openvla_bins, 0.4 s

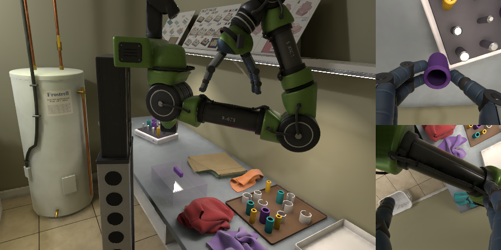R 114 -101 662, -5 95 31, 99 1 15, 126, tips 0 -75 146, 12 74 147, -12 74 147. L -112 -43 1882, -5 95 31, -36 -31 88, 30, tips 0 23 145, 12 -23 146, -12 -24 146. Base. Camera 1590, 5 -95 -32

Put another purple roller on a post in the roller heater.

129 129 127 128 128 128 255 128 128 128 128 128 128 128 128 128 129 128 127 128 128 128 31 128 128 128 128 128 128 128 128 128 110 174 129
